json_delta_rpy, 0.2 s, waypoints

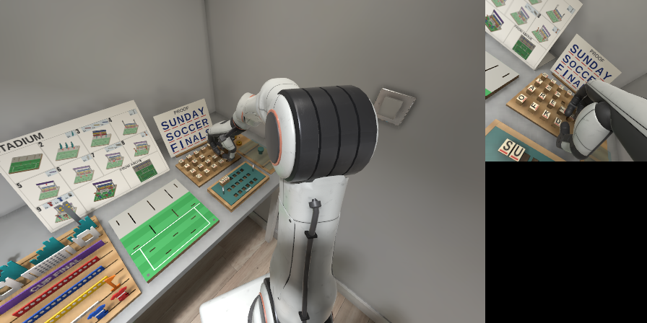R 632 -41 50, -1 0 -100, 91 40 -1, 5, tips 24 47 155, 26 85 156, 9 61 105, -14 57 93, -30 55 85. Camera 17 124 637, 66 -27 -70, -38 -92 0

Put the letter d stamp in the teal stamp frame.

{"arm": {"position": {"x": -0.3, "y": 0.0, "z": 0.2}, "rotation": {"roll": -0.2, "pitch": -0.5, "yaw": -0.4}, "grip": 0.04, "thumb": {"thumb_x": 0.1, "thumb_y": 0.5, "thumb_z": 0.0}, "index": {"index_x": 0.0, "index_y": -0.3, "index_z": -0.1}, "middle": {"middle_x": 0.0, "middle_y": 0.3, "middle_z": -0.6}, "ring": {"ring_x": 0.0, "ring_y": 0.0, "ring_z": -0.2}, "little": {"little_x": 0.2, "little_y": 0.1, "little_z": -0.5}}}
